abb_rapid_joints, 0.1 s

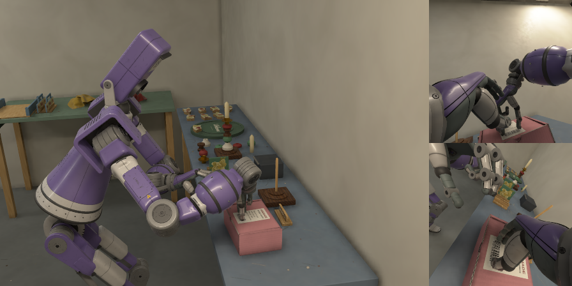R joints 62 46 -18 96 84 -94 -53, 487 -250 894, -1 -4 -100, 19 98 -4, 40, tips 15 19 124, 23 74 125, 6 74 125, -10 41 66. L joints 63 1 -91 114 -56 -79 91, 384 -222 971, 70 -52 -48, -57 -1 -82, 48, tips 15 -15 125, 24 -78 126, 7 -78 126, -10 -40 66. Torso joints 404. Base. Camera 205 -1533 1624, 14 93 -34, 99 -16 -3
T_ROB_R: MoveAbsJ [61.9,46.0,-18.2,95.8,83.6,-93.8,-53.3], vmax, fine, tool0;
T_ROB_R: g_MoveTo 39.9;
T_ROB_R: Set_thumb [15.0,18.9,124.0];
T_ROB_R: Set_index [23.3,73.8,125.3];
T_ROB_R: Set_middle [5.9,73.9,124.7];
T_ROB_R: Set_ring [-9.8,40.6,65.8];
T_ROB_L: MoveAbsJ [62.8,0.8,-91.1,113.8,-56.2,-78.6,90.8], vmax, fine, tool0;
T_ROB_L: g_MoveTo 48.0;
T_ROB_L: Set_thumb [15.0,-15.1,124.6];
T_ROB_L: Set_index [23.8,-78.1,125.6];
T_ROB_L: Set_middle [6.8,-78.2,125.6];
T_ROB_L: Set_ring [-9.8,-40.1,65.9];
Set_torso [403.5];
Set_base [0.0,0.0,0.0];

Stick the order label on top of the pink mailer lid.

T_ROB_R: MoveAbsJ [61.5,46.2,-18.3,95.7,83.3,-93.6,-53.4], vmax, fine, tool0;
T_ROB_R: g_MoveTo 40.7;
T_ROB_R: Set_thumb [15.1,18.8,123.9];
T_ROB_R: Set_index [23.3,74.2,125.5];
T_ROB_R: Set_middle [5.8,75.0,125.3];
T_ROB_R: Set_ring [-9.8,40.7,65.8];
T_ROB_L: MoveAbsJ [62.8,0.7,-91.1,113.7,-56.2,-78.6,90.9], vmax, fine, tool0;
T_ROB_L: g_MoveTo 48.7;
T_ROB_L: Set_thumb [14.9,-15.2,124.7];
T_ROB_L: Set_index [23.9,-78.2,125.6];
T_ROB_L: Set_middle [7.0,-77.7,125.4];
T_ROB_L: Set_ring [-9.8,-40.3,65.5];
Set_base [0.1,-0.2,0.0];
